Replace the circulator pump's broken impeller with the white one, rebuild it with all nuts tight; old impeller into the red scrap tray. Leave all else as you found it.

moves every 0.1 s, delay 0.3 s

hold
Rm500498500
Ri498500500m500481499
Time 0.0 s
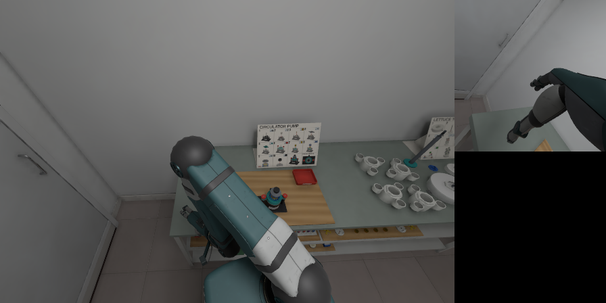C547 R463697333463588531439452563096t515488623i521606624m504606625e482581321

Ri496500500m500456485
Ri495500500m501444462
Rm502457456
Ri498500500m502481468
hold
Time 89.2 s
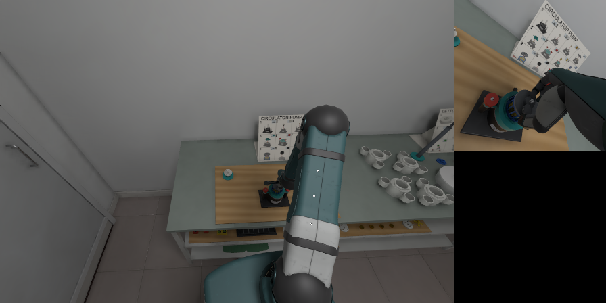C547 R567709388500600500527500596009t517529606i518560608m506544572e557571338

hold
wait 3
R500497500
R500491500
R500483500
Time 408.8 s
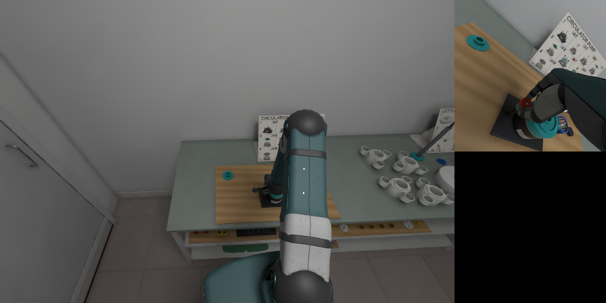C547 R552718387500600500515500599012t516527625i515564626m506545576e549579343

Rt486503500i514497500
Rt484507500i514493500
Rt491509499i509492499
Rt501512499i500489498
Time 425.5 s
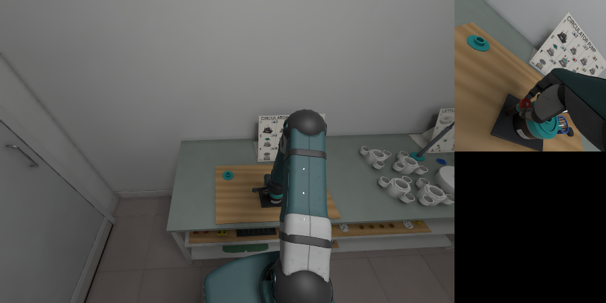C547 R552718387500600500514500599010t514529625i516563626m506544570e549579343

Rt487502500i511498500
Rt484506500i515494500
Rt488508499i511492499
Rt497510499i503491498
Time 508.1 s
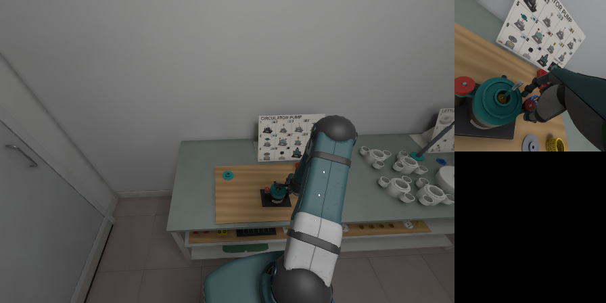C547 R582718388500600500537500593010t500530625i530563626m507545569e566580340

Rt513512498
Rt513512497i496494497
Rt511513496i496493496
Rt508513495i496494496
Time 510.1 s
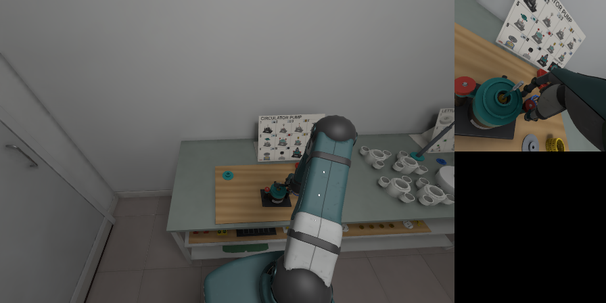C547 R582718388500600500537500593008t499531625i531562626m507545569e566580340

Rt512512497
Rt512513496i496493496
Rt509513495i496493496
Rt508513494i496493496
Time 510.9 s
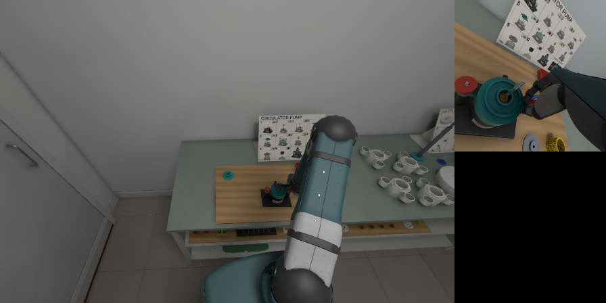C547 R582718388500600500537500593000t514535625i521553623m507545569e566580340

Rt505491501i496514503
Rt506489501i497515502
R503499499t503492501i500510501
Rt494496501i507503500
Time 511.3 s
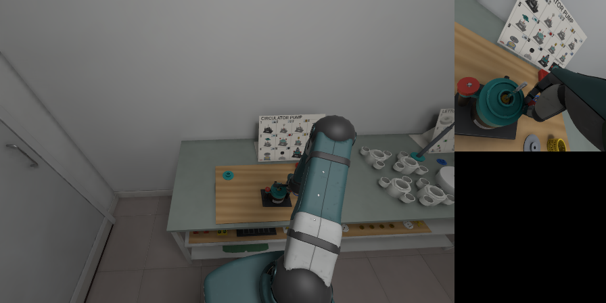C547 R581718388500600500536500593000t511535624i518553624m507545569e566580340

Rt487502500i513497500
Rt485506500i514493500
Rt492508500i509492500
Rt502512500i500489499
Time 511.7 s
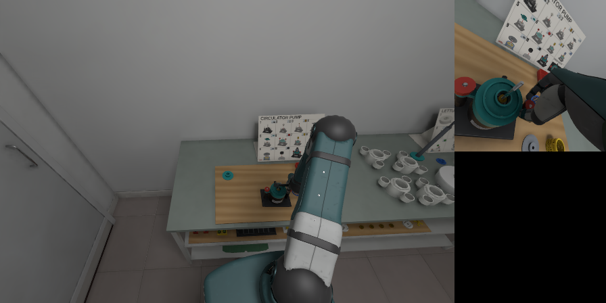C547 R581718388500600500537500593016t513526625i517568626m507545569e566580340

Rt511516499i493484496
Rt513518497i491482494
Rt514512498i494489495
Rt513511498i496493497
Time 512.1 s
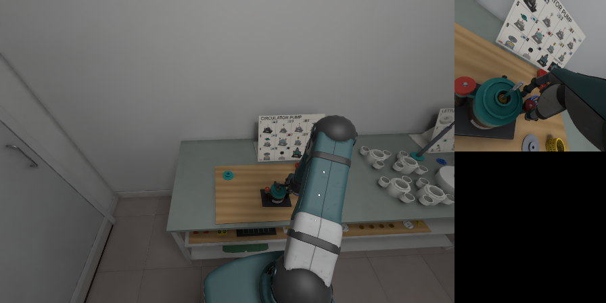C547 R582718388500600500537500593007t500531625i531561626m507545569e566580340

Rt513512497i496494497
Rt509513496i496494497
Rt507513495i496494497
Rt505512494i496493496
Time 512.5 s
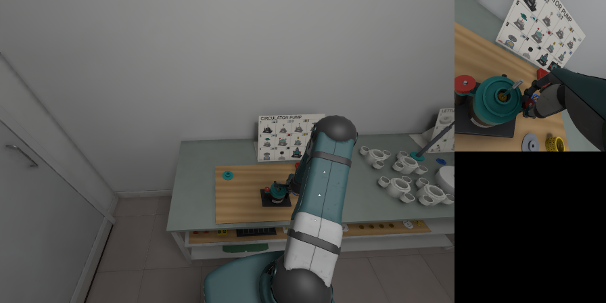C547 R582718388500600500537500593001t509533626i525553624m507545569e566580340

Rt506512495i496493497
Rt507512495
hold
Rt506492501i497512503
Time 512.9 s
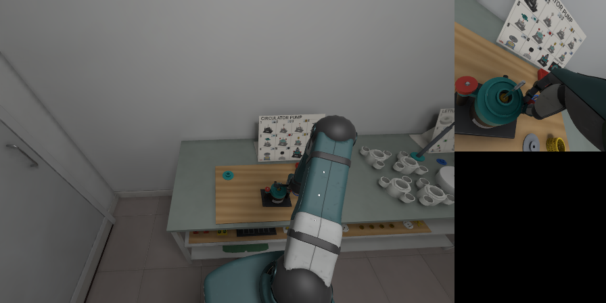C547 R581718388500600500537500593000t514536625i521553624m507545569e566580340

Rt506489501i497515502
Rt505489501i497516502
Rt499493501i503509501
Rt490499501i511500501
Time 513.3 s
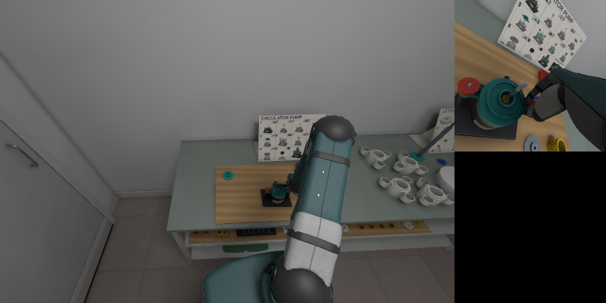C547 R581718388500600500536500593000t511535624i518553624m507545569e566580340

Rt486504500i515495500
Rt489508500i512492500
Rt497510500i503490499
Rt507514499i495486497
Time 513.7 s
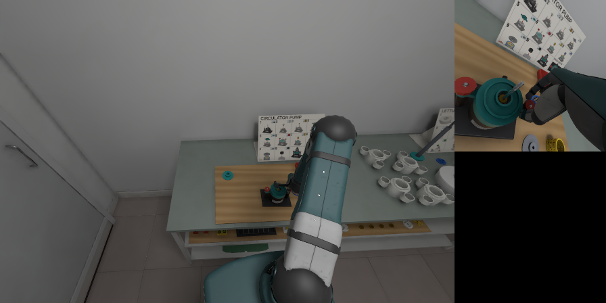C547 R581718388500600500537500593016t510526625i520568626m507545569e566580340

Rt513518497i491482494
Rt515513498i493487495
Ri496492497
hold
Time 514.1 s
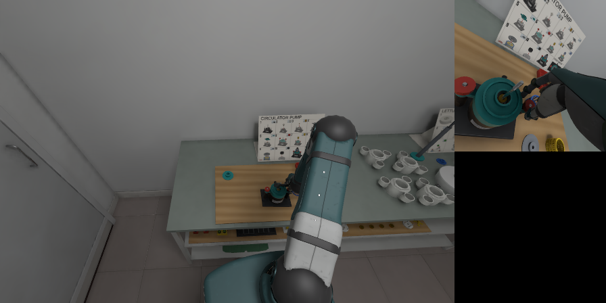C547 R582718388500600500537500593005t501532625i529559626m507545569e566580340

Rt508511497i497494497
Rt506512496i496494497
Rt507512495i496493496
hold
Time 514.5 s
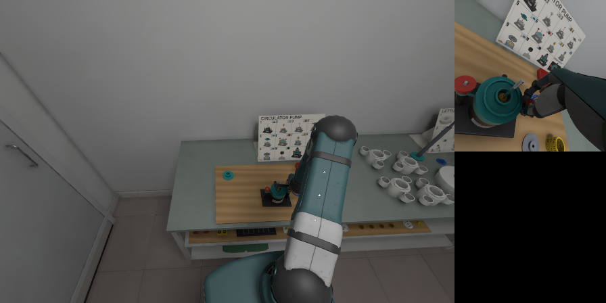C547 R582718388500600500537500593001t511533626i525553624m507545569e566580340

Ri498494497
Rt505511496i498495497
Rt497493500i498511502
Rt497490501i500514503
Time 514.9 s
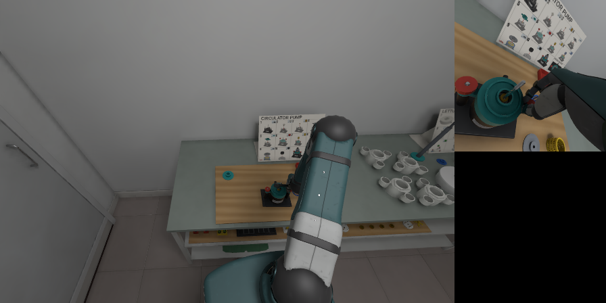C547 R581718388500600500537500593000t514535624i521553623m507545569e566580340

Rt497490501i500514503
Rt496494500i503507501
Rt492500500i507500500
Rt490504500i510496500
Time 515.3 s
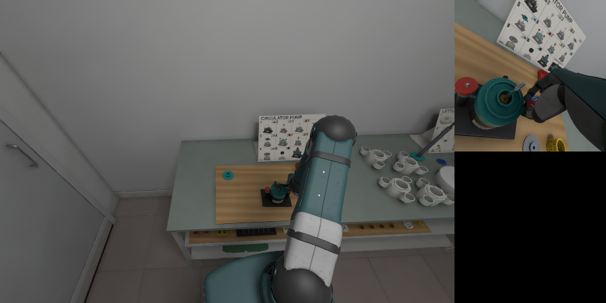C547 R581718388500600500537500593010t511529624i520563626m507545569e566580340

Rt490506500i509494500
Rt497508500i504493499
Rt505512500i496488498
Rt512516498i492483495
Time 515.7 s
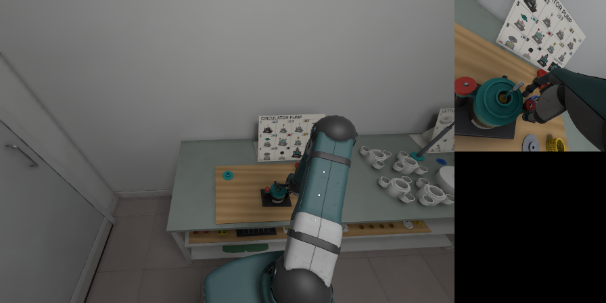C547 R582718388500600500537500593012t502528625i528565626m507545569e566580340

Rt516513499i492485496
Ri495490496
hold
hold
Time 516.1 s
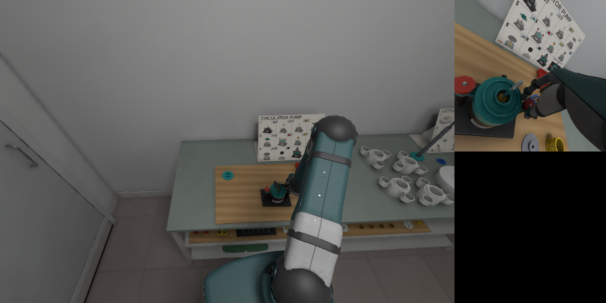C547 R582718388500600500537500593001t503534625i527554625m507545569e566580340

Rt505511497
Rt505511497i497494498
Ri497494497
hold
hold
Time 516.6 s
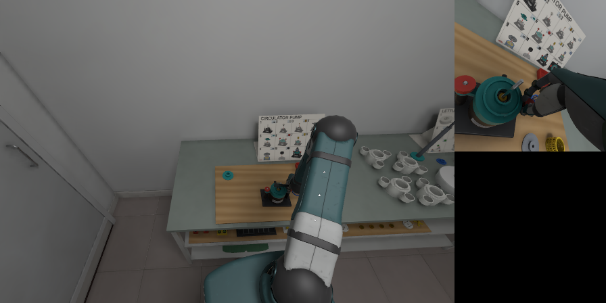C547 R582718388500600500537500593000t512534626i525553624m507545569e566580340

Rt500513496i498493497
Rt496508497i500498499
Rt490498499i503507502
Rt488494499i505511502
Rt491493499i503512502
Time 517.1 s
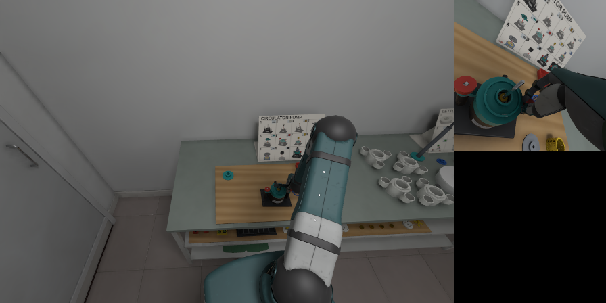C547 R582718388500600500537500593000t514535626i523553624m507545569e566580340

Rt500494499i497509501
Rt508495499i491506500
Rt511496500i489504500
Rt499500500i501500500
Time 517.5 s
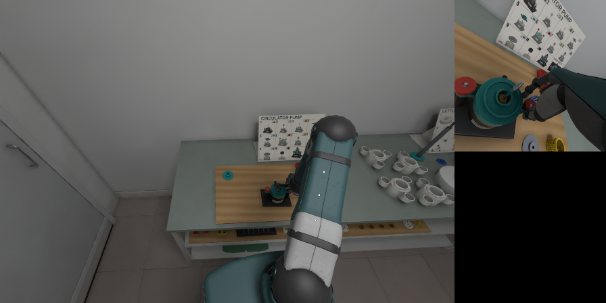C547 R582718388500600500537500593011t504529625i527564626m507545569e566580340

Rt501500500i498501500m500499503
Rt503500500i497500500m499499504
Ri496500500m499499504
R502500500t503498500i497501500
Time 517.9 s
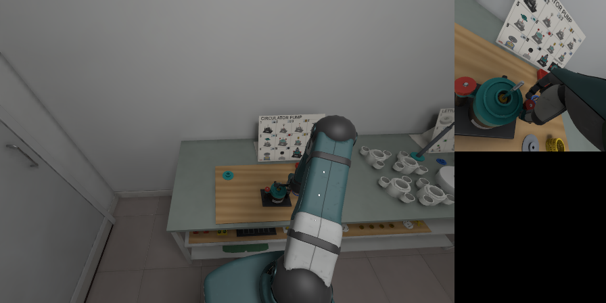C547 R582718388500600500537500593017t511525625i520568626m507545570e566580340

R504500500500501500500t502498499i499501499
R505500499
R505500499500501500500t501500500
R504500499
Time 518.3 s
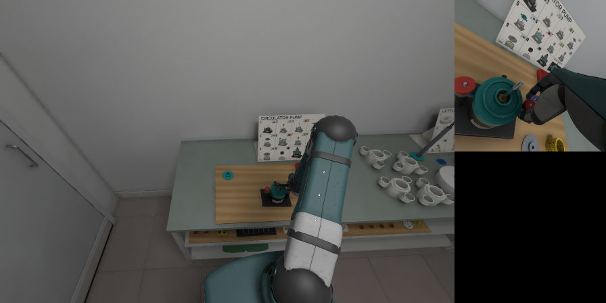C547 R582718388500600500537500593017t514524625i516569626m506544574e566580340

hold
R501500500
hold
Rt500501500
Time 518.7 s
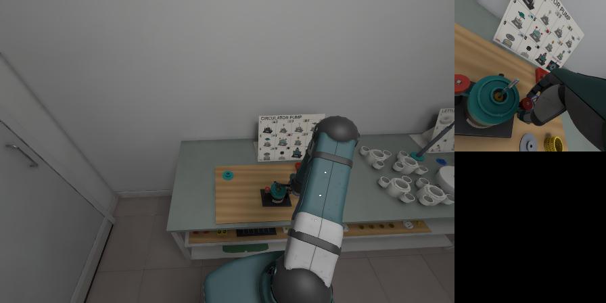C547 R584718388500600500538500592018t515524624i515570625m506544574e567580339

Rt500505500i500496500
hold
Rt500505500
Rt500505500i500496500
Rt500499500i500496500
Rt500503499i500497499
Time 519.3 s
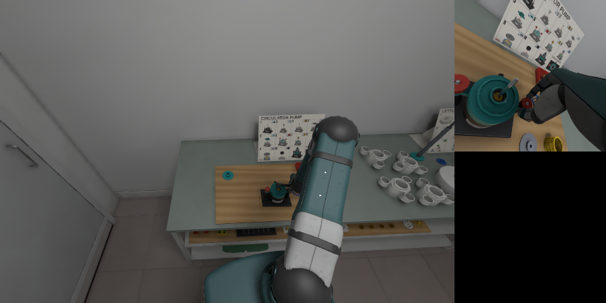C547 R584718388500600500538500592012t515528625i516567625m506544574e567580339

Rt501510497i501492497m500500498
Rt501516495i502487496m500500497
Rt501516495i502486496
Rm500500497
Rm500500497
Rm500500497
Rm500500497
hold
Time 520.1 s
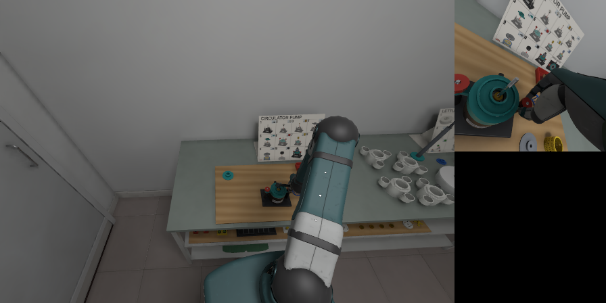C547 R584718388500600500538500592009t516530624i516565625m506544571e567580339

Rm500500497
hold
Rm500500497
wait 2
Rm500501499
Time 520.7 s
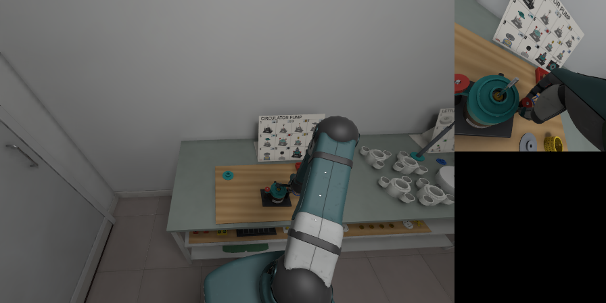C547 R584718388500600500538500592009t516530624i516565625m506544565e568580339

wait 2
Rt501514496m500500501
Rt500500499i500500499m500499502
Rt499495500i500505500m500499503
Rt495496500i504504500m500500503
Rt490500500i510501500m500500503
Rt486505500i514495500
Rt487507500i512493500m500500502
